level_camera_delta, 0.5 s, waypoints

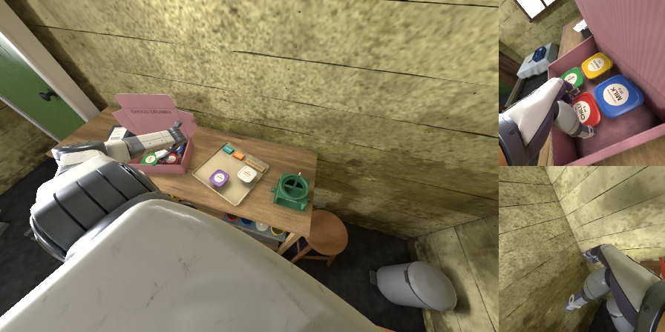R 554 357 -128, 25 36 90, 94 -33 -13, 96, tips 15 -12 123, 21 106 124, 4 106 125, -13 107 122, -28 104 102. L -420 698 557, 0 99 14, 100 0 -2, 53, tips 15 -2 125, 15 -94 127, 6 -45 62, -10 -43 56, -22 -42 51. Base. Head 36 54. Camera 753, 0 81 58, 100 0 0

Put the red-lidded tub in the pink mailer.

R500500500 L500500500500501501507t500505500i500496500m500500500r500500500l501501501 B500500500
